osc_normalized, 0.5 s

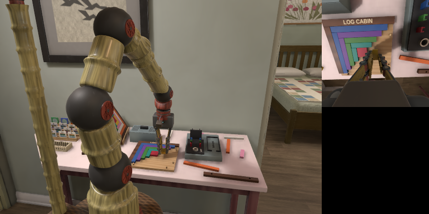R 425 5 55, 0 0 -100, 26 -97 0, 17. Base. Camera -419 -391 596, 85 41 -33, 43 -90 -1

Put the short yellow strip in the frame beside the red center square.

[0.005, -0.001, -0.078, 0.000, 0.000, 0.000, 0.83, 0.000, 0.000, 0.000]
